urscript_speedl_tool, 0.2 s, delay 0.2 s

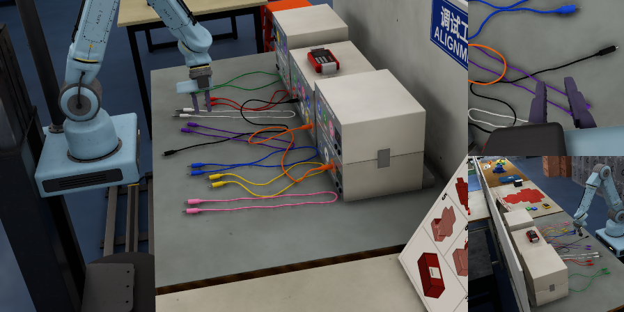R -169 773 1593, 7 91 -40, -99 0 -17, 24. Base. Camera 889, -6 51 86, 99 11 0

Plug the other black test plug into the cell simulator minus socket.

speedl(in_tool([0.092, 0.103, 0.082, -0.65, -0.01, 1.49]), a=5)
rq_move(169)
set_base([0.000, 0.000, 0.00])
